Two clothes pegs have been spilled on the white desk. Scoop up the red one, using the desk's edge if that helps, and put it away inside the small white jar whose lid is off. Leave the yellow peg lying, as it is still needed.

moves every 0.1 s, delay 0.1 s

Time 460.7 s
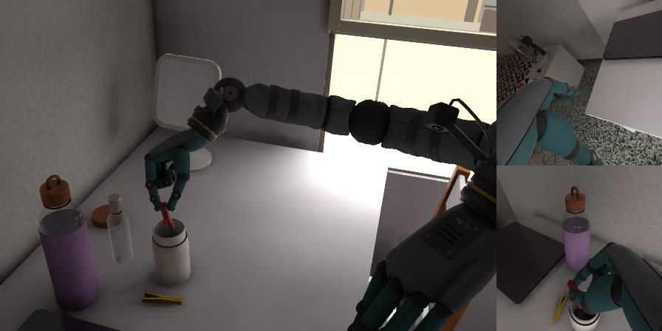C532 R464637433497581442400500505000t515537624i516558626m507544566r490542558l478541552e556608456 L537601337500600500589500545096t515512623i521394624m504394625r487393622l472396602e600565294

R503521503e500506498
R503519503e498505497
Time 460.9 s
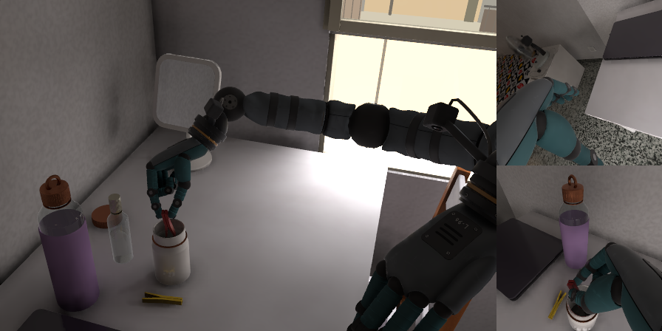C532 R464642435497581442400500505000t515537624i516558626m507544566r490542558l478541552e556609456 L537601337500600500589500545096t515512623i521394624m504394625r487393622l472396602e600565294

R502514503e499504496
R502509501
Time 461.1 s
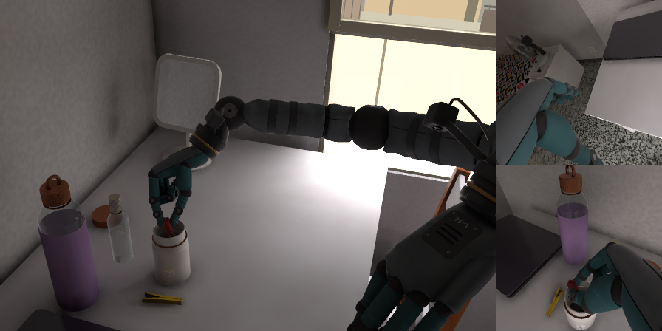C532 R465646435497581441400500505000t515537624i516558626m507544566r490542558l478541552e557610456 L537601337500600500589500545096t515512623i521394624m504394625r487393622l472396602e600565294

R502503500
hold
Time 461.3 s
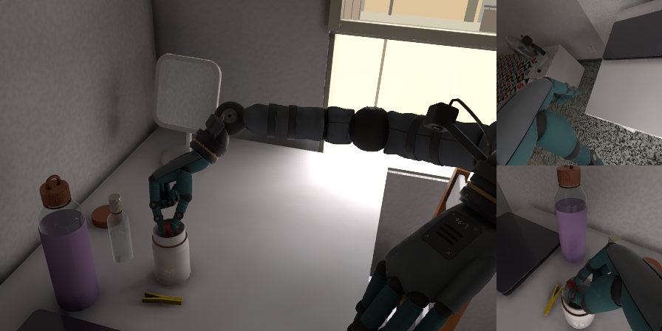C532 R465649436497581441400500505000t515537624i516558626m507544566r490542558l478541552e557611456 L537601337500600500589500545096t515512623i521394624m504394625r487393622l472396602e600565294

hold
hold
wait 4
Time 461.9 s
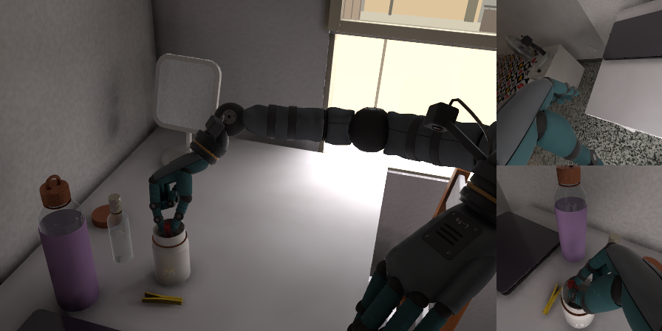C532 R465649436497581442400500505000t515537624i516558626m507544566r490542558l478541552e556611456 L537601337500600500589500545096t515512623i521394624m504394625r487393622l472396602e600565294

R502498498t500504499i500497499
R502497499t499500500i500499500
Rt500499500i500501500
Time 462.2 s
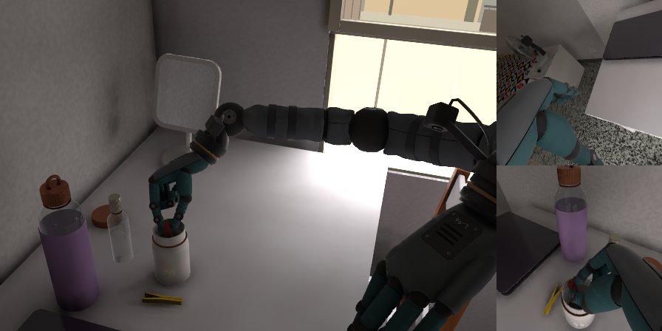C532 R464649436497581442400500505000t515537624i516558626m507544566r490542558l478541552e556611456 L537601337500600500589500545096t515512623i521394624m504394625r487393622l472396602e600565294

Rt500498500i500501500
R503499499t501498500i500502500
